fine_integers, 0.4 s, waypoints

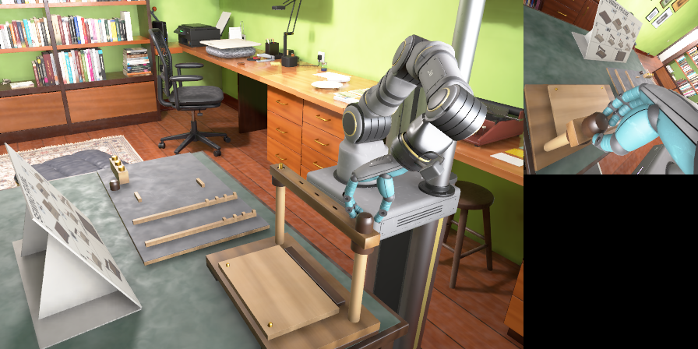R 362 347 255, 1 1 -100, 53 -85 0, 25, tips 13 20 104, 19 61 105, 5 54 103. Base. Camera 827 815 620, -44 -79 -42, -87 49 0
36241,34705,25462,-30136,-8703,-105,2458,1294,2025,10423,1912,6093,10528,464,5394,10300,0,0,0

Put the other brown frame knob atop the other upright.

36182,34613,29747,-30146,-8704,-90,4472,1249,1045,10426,1962,6854,10528,566,6693,10497,-1,-4,0
